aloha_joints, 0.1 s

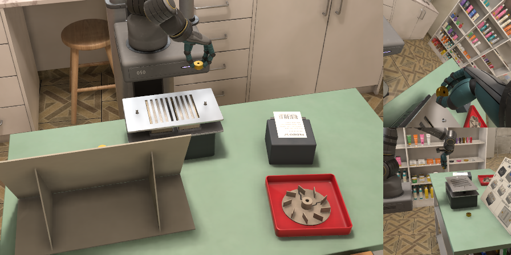R joints 32 9 33 109 34 71 -111, 397 95 988, 1 0 -100, -13 99 0, 21, tips 13 22 104, 20 56 106, 5 55 105. Torso joints 513. Base. Camera 1567 -180 1748, -75 16 -64, 22 98 0
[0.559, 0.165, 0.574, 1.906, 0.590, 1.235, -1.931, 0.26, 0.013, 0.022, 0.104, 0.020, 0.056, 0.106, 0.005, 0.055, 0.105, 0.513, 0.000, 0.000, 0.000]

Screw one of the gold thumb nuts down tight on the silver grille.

[0.390, 0.571, 0.602, 1.428, 0.239, 1.567, -2.127, 0.08, 0.015, 0.041, 0.099, 0.019, 0.045, 0.103, 0.005, 0.047, 0.102, 0.513, 0.000, 0.000, 0.000]
